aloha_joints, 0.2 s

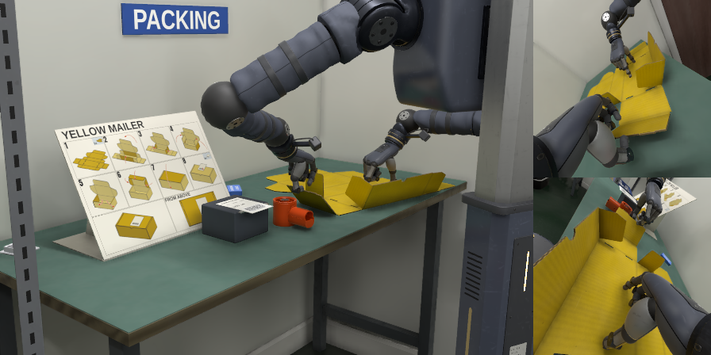R joints 30 27 -38 74 74 -71 -73, 504 -140 15, 1 1 -100, 1 100 1, 65, tips 15 -10 123, 15 98 126, 6 43 74, -10 40 67, -22 39 59. L joints 29 56 -64 108 65 -28 -18, 431 153 60, 9 -14 -99, -52 84 -17, 18, tips 16 -24 105, 17 -69 108, 6 -44 75, -10 -40 66, -22 -39 60. Torso joints 761. Base. Camera -991 974 486, 87 -43 -23, -44 -90 0
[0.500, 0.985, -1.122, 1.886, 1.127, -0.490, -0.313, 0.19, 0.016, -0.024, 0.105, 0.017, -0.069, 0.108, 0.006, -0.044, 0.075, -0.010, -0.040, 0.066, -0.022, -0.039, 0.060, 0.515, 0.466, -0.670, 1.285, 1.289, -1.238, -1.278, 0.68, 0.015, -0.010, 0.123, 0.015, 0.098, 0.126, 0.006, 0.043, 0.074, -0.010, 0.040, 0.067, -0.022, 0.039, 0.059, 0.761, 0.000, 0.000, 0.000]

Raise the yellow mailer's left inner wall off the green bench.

[0.500, 1.032, -1.140, 1.880, 1.258, -0.417, -0.429, 0.13, 0.019, -0.030, 0.104, 0.017, -0.070, 0.108, 0.006, -0.044, 0.075, -0.010, -0.040, 0.067, -0.021, -0.039, 0.060, 0.521, 0.453, -0.699, 1.262, 1.245, -1.234, -1.262, 0.63, 0.016, -0.007, 0.123, 0.018, 0.094, 0.127, 0.007, 0.043, 0.074, -0.010, 0.040, 0.067, -0.021, 0.039, 0.060, 0.760, 0.000, 0.000, -0.001]
